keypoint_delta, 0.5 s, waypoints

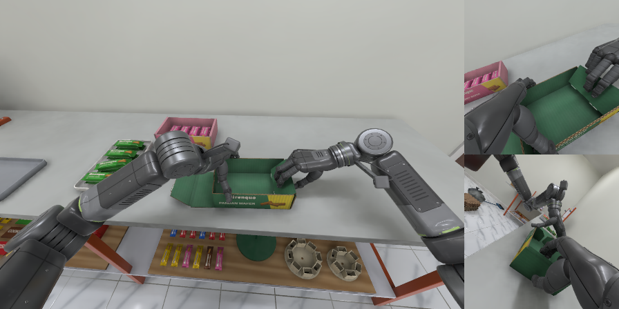R 153 400 323, -45 89 1, -89 -45 -2, 35, tips 15 22 124, 24 73 126, 6 72 125, -10 41 65, -22 39 60. L -1 390 338, 40 91 -6, -14 0 -99, 96, tips 18 33 109, 21 -129 108, 4 -128 111, -12 -130 105, -31 -125 83. Base. Head 4 28. Camera 1222, -1 66 75, 100 2 0

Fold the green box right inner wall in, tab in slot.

R490515502508502494514510495t500500500i499496499m501498500r500498502l500500500 L500502500500500501500499501t497497502i500503502m500501500r500500500l500500501 B500500500
